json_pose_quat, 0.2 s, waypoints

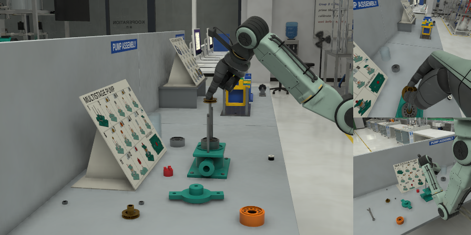R 582 -154 246, 53 -5 -85, -11 -99 -1, 3, tips 19 39 149, 22 69 150, 8 54 75, -13 51 68. Base. Camera 432 1219 448, 18 -96 -20, -98 -18 -1
{"arm": {"position": [0.582, -0.154, 0.246], "rotation": [0.013, 0.960, -0.054, 0.276], "gripper": 0.003, "thumb": [0.019, 0.039, 0.149], "index": [0.022, 0.069, 0.150], "middle": [0.008, 0.054, 0.075], "ring": [-0.013, 0.051, 0.068]}, "base": [0.000, 0.000, 0.000]}

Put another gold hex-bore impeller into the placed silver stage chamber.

{"arm": {"position": [0.581, -0.154, 0.241], "rotation": [0.013, 0.959, -0.054, 0.276], "gripper": 0.000, "thumb": [0.020, 0.048, 0.147], "index": [0.023, 0.062, 0.148]}}
